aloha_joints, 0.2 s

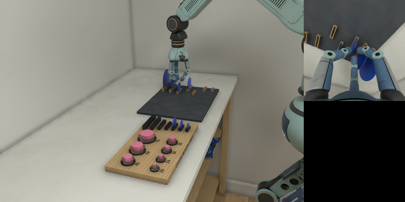R joints 17 37 87 4 48 -20, 519 -165 77, -1 0 -100, 100 0 -1, 17, tips 0 -16 147, 14 8 147, -15 8 147. Torso joints 256. Base. Camera 122 1093 504, 36 -85 -38, -93 -38 -4
[0.299, 0.652, 1.510, 0.063, 0.840, -0.341, 0.12, 0.000, -0.016, 0.147, 0.014, 0.008, 0.147, -0.015, 0.008, 0.147, 0.256, 0.000, 0.000, 0.000]

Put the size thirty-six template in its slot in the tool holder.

[0.300, 0.661, 1.511, 0.063, 0.830, -0.343, 0.12, 0.000, -0.016, 0.147, 0.014, 0.008, 0.147, -0.014, 0.008, 0.147, 0.256, 0.000, 0.000, 0.000]
